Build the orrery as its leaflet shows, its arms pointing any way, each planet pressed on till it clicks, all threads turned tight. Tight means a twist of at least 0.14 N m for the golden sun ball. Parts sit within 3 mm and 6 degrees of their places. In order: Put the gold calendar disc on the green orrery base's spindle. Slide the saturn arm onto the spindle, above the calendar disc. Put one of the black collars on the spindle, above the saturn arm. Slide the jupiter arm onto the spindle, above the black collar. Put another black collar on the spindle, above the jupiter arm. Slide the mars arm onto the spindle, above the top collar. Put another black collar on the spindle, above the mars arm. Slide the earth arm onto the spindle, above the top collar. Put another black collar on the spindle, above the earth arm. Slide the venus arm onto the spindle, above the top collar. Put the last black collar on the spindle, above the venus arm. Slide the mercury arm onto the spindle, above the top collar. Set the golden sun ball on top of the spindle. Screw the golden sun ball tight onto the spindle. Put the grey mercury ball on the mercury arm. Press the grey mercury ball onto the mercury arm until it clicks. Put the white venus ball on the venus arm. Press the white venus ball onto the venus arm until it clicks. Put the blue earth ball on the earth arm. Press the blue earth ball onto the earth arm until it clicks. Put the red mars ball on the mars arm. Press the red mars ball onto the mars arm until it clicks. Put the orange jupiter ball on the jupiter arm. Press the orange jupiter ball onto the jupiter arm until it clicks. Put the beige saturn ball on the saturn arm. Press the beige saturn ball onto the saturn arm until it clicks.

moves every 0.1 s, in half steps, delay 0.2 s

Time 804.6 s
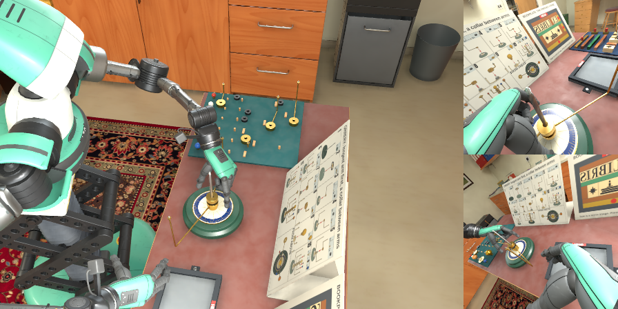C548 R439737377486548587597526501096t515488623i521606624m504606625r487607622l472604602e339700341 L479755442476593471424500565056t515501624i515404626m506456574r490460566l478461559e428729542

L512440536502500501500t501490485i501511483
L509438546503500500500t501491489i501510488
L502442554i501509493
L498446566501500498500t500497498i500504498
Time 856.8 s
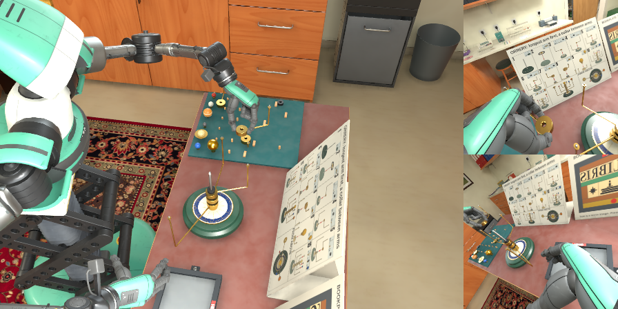C548 R439737377486548587597526501096t515488623i521606624m504606625r487607622l472604602e339699341 L497729474489593465405501532016t515476624i516434626m507455563r490457556l478458551e426715556

L461492421500536500500
L460498420499534502500
L459502424500528500500
L463504438500518500500
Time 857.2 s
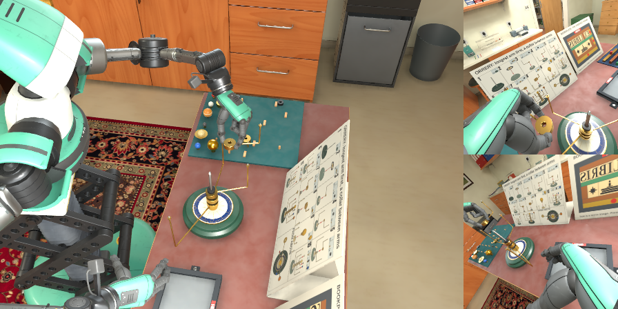C548 R439737377486548587597526501096t515488623i521606624m504606625r487607622l472604602e339699341 L489726457480593469417500556016t515476624i516434626m507455563r490457556l478458551e432715547

L469506456
L482506478
Lt503485496i501515495
hold
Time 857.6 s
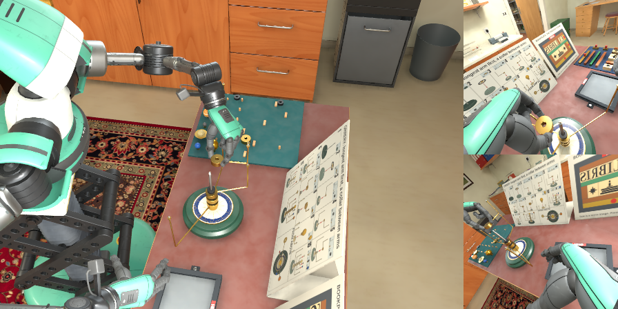C548 R439737377486548587597526501096t515488623i521606624m504606625r487607622l472604602e339699341 L481727445476593472424500565016t515476624i516434626m507455563r490457556l478458551e434716541

hold
L489502488
L479502478
L479506478
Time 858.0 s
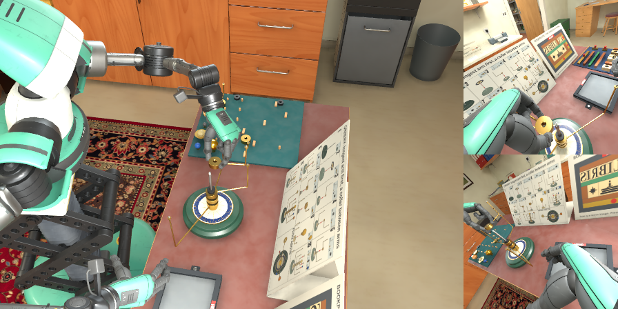C548 R439737377486548587597526501096t515488623i521606624m504606625r487607622l472604602e339699341 L481727445476593471423500564016t517476624i515434625m507455563r490457556l478458551e434717541

L487508487
L492510494
L498510499
L500512500
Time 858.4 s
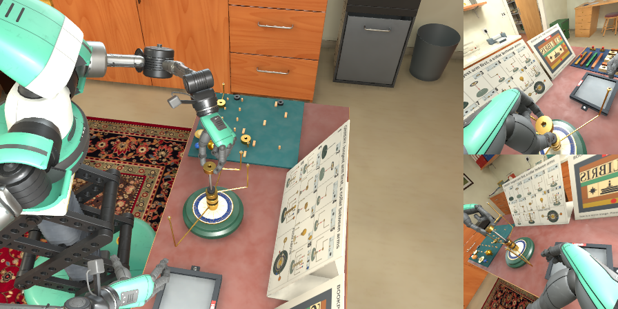C548 R439737377486548587597526501096t515488623i521606624m504606625r487607622l472604602e339699341 L478728441476593471424500564016t517476624i515434625m507455563r490457556l478458551e435717540

L500510500
L499506502
Lt500485497
hold
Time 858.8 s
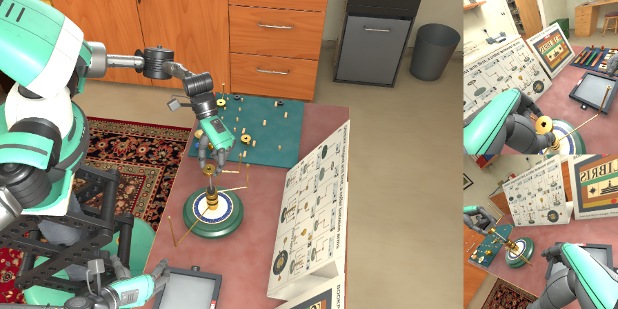C548 R439737377486548587597526501096t515488623i521606624m504606625r487607622l472604602e339699341 L478729441476593471424500564016t517476624i515434625m507455563r490457556l478458551e434718540

L500502500
L500504500
L500518500
L500534500
